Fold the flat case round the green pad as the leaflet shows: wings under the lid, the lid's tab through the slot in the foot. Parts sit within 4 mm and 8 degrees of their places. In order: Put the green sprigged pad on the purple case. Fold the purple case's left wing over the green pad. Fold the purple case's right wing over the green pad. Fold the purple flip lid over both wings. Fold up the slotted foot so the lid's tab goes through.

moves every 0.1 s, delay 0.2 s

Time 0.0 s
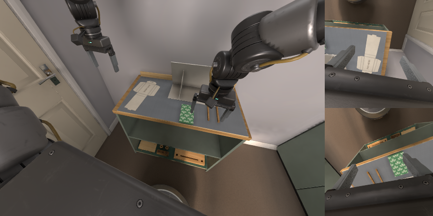C548 R547590324500600500407500538110e577484277 L435564373500600500407500537110e403488318

hold
B502500504
B507500515
B513500532
L499501501 B520501547
R498501503 L497502502 B525501559
B530502567
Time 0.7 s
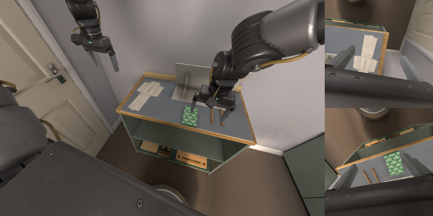C547 R547590324500600500407500538110e577484274 L435563373500600500407500538110e404488320

R498500501 B532502573
B533502575
B531502572
L499499499 B529502567
B525502559
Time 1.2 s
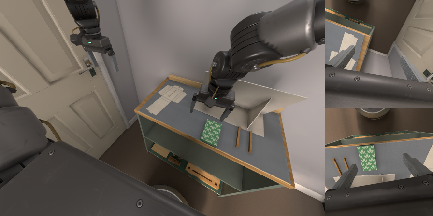C548 R546590324500600500407500538110e576484277 L434564373500600500407500538110e402488318

L500499499 B520501547
R501499498 B514501531
R502499497 B508501516
L503498498
R502500498 L503499498
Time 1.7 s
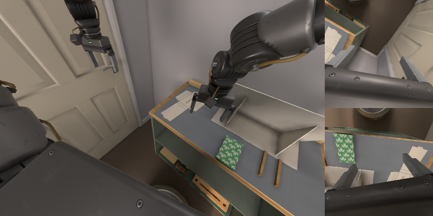C548 R547590324500600500407500538110e577484276 L435564373500600500407500538110e403488318

hold
hold
hold
hold
hold
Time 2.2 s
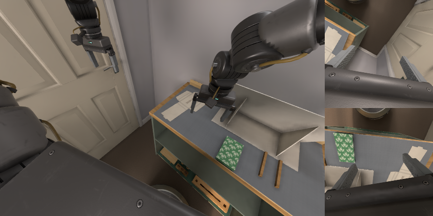C548 R547590324500600500407500538110e577484277 L435564373500600500407500538110e403488318

hold
B500500500
L496500500
L489501501501499499500
L481501501503498498500
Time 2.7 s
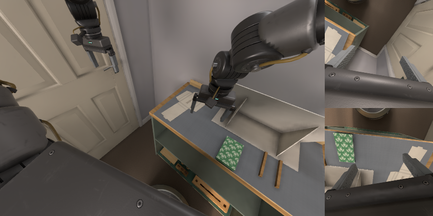C548 R547590324500600500407500538110e577484277 L434564373500600500407500538110e403488318

L472503500504496497500
L464506499505496496500e467511483
L458511498506496495500e461515479
L457517496506496495500e456522477
L458524494506496494500e453531477
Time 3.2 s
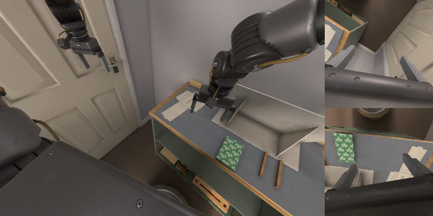C548 R547590324500600500407500538110e577484277 L420566373506600507406503533110e388493311

L463532494506497492500e453540478
L471541494506498491500e454549480
L484548494506500490500e459557484
L499552496505502490500
L515553498505505489500
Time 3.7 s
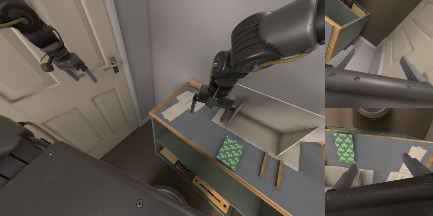C548 R547590324500600500407500538110e577484277 L403584370520596518405514529110e365515301

L531553501506507489500e482570504
L547549503507509489500e491571511
L561543504508512489500
L571532505508514490500e510562524
L576524503508514491500e519557530
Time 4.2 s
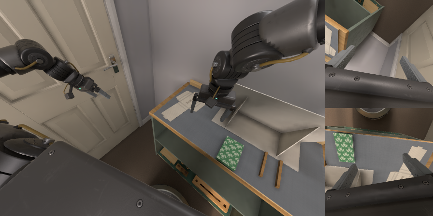C548 R547590324500600500407500538110e577484277 L421610371541588524415528544110e358549304

L580513503509515492500e525547533
L577506499510515493500e528537532
L572499497510514494500e529528531
L565496495509513495500e528521528
L556493494508511496500e526515525
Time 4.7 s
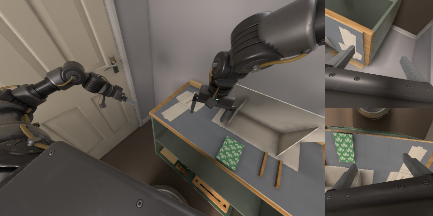C548 R547590324500600500407500538110e577484277 L463616371559577524435528571110e370572320

L546492494507509497500e523510521
L533493494505507498500e517506515
L522495496504505498500
L510498498
hold
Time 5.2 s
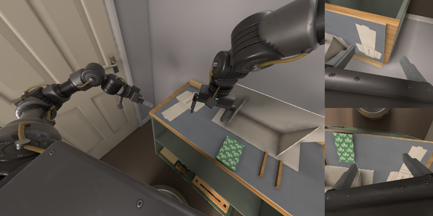C548 R547590324500600500407500538110e577484277 L481614369565572523446523581110e381577330

hold
hold
hold
R505505497500503500500 L509501502500500501500
R510510495500509500500 L519504506499500503500
R517516493500523500500 L530507509497500507500e538503529
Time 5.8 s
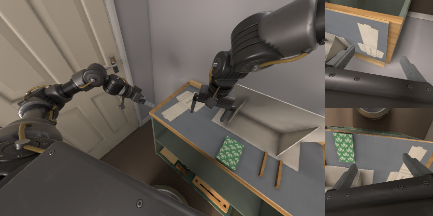C548 R547591324500600500408500539110e578484277 L482614369566572523446523581110e382578331

R521518492500536500500e534519508 L535510511496500510500e548492535
R522520491500547500500e544528511 L537510511496500513500e555482537
R522520491500553500500 L536510511495500515500e558476535
R521520490500557500500 L536510511495500516500e562469532
R520520489500557500500 L534510510495499516500e563467526
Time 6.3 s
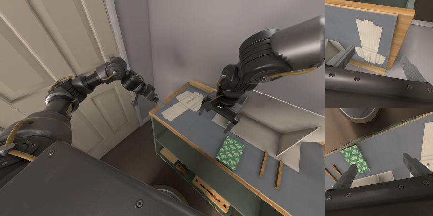C548 R557600319500600500450500587110e593494281 L499618374552584518443519580110e406573347

R519520490500557500500 L533511510495499515500e564468520
R520520490500558500500 L535511511495500515500e570468515
R521520490500557500500 L535512511495500516500e573467508
R521520490500557500500 L535511510495500516500e578468502
R520520490500557500500e530529499 L533511510495499515500e580471493
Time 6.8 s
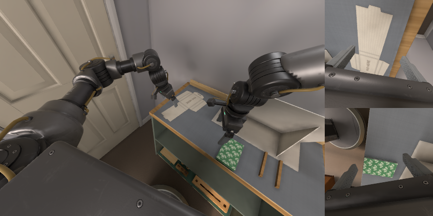C548 R568611314500600500555500583110e606503281 L518625380524597508438509578110e441557357

R520520490500557500500 L531512510495499515500e584477485
R520520491500555500500 L529512510496499513500e584485476
R519519491500555499500 L527512509497499511500e584499467
R518519491500556499500 L522511508498500507500e571508467
R517518492500555500500 L517509506499500504500e553510471
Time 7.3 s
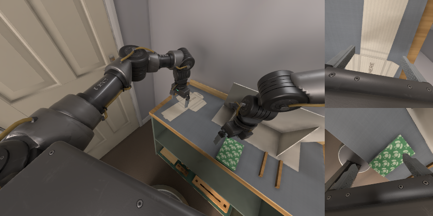C548 R577620310500600500600500509110e618515280 L532630385503600500436502577110e483547348

R516519491500549500500 L509506504e529508483
R515517492500540500500 Le510504494
R512513494500526500500
R509511495500513500500e513516495
R506506498
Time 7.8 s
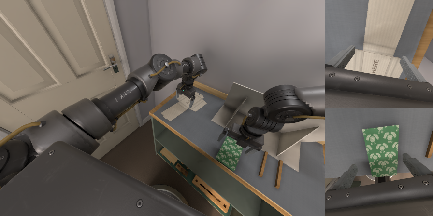C548 R585629306500600500578500437110e626523277 L537632386500600499436500577110e497550340

hold
hold
hold
hold
L500500500
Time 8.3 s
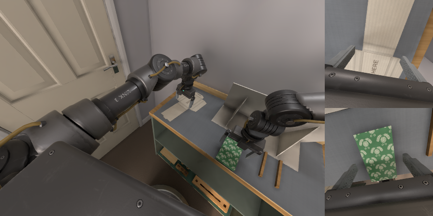C548 R587631305500600500576500435110e629526277 L537633386500600500436500577110e497551340

R500503499 L501503500
R499509498500501500500 L501509500
R498515498500501500494 L500514500501500499496
R498517499 L500517500
R499516500500500500493e503518503 L499516501500500500493
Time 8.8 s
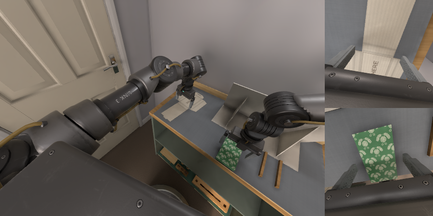C548 R586635305500600500576500434104e628529278 L537637387500600500436500577107e497553340

R500513500 L500513500
R501509499500500500500 L501507500500500500500
R501504500
R499501500 L500502500
hold
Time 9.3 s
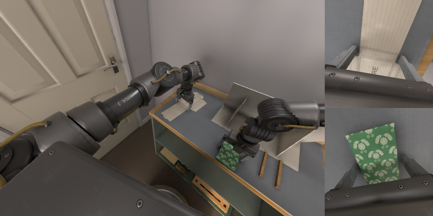C548 R587640305500600500576500435101e629535279 L537641387500600500436500577103e498557339

R500500500500500500479 L500502500500500500482
hold
hold
hold
hold
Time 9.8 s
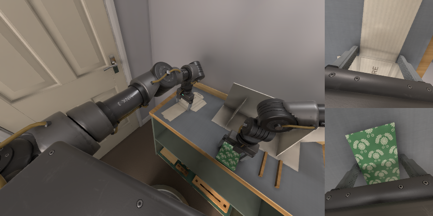C548 R587640305500600500576500435086e629535279 L537641387500600500436500577090e498557339

hold
R500498500500500500492 L499500500500500500494
R500493500 L499495500
R499486500 L500489500
R499480500 L500483500
R500478500 L500481499
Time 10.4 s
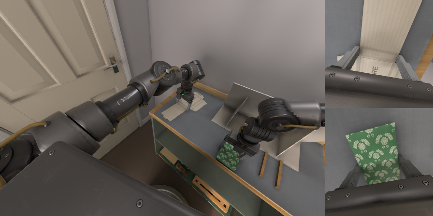C548 R586637304500600500576500435086e629533278 L537639386500600500436500577090e497555339

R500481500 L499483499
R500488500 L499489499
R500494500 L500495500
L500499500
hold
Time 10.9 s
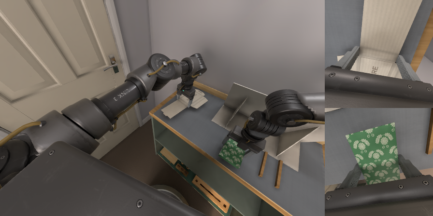C548 R587630305500600500576500435086e630528276 L537633386500600500436500577090e496551340

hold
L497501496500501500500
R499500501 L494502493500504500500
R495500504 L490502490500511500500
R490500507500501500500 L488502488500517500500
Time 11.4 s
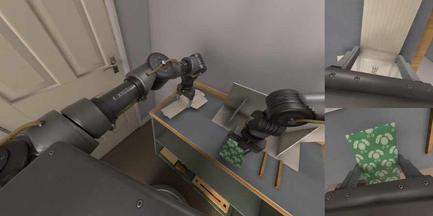C548 R586630305500600500576500435086e629528276 L536633385500600500438500579090e493550342

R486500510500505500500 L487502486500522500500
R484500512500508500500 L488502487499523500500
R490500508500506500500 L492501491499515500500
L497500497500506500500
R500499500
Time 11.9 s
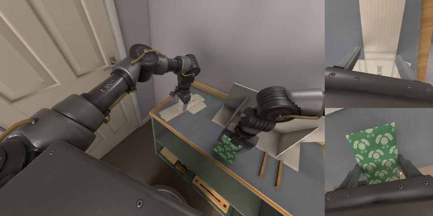C548 R581631309500600500570500429086e625529281 L531634379500600500467500594084e481546348

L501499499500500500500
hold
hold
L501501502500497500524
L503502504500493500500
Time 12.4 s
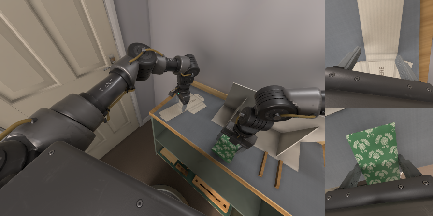C548 R581630309500600500570500429086e625528281 L531634379500600500467500594084e481545349

L506503506500489500500
L507503507500487500500
L507505508500486500500
L506507508500487500500
L504510505500491500500
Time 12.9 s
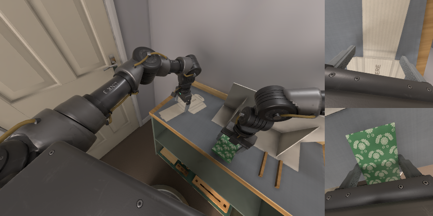C548 R581630309500600500570500429086e624528281 L533636382500600500451500587108e486549346

L501513502500496500495
L500512500
L500509500
L500505500
hold
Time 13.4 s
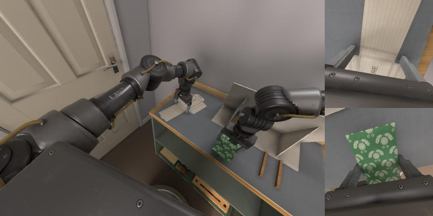C548 R581630309500600500570500429086e625528281 L534641384500600500444500583103e490554344

hold
L500502500500501500482
hold
hold
L500502499500500500500
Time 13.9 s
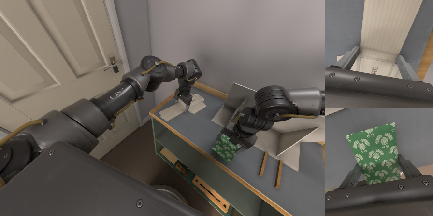C548 R581630309500600500570500429086e625529281 L534641384500600500444500583090e490554344

L500501499500500500493
L500497500500500500504
L500492500
L500485500
L500481500
L499482499
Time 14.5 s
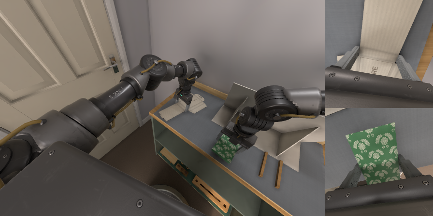C548 R581630309500600500570500429086e624528281 L534637384500600500444500583090e489552344

L499486500
L499493500
L500497500
hold
hold
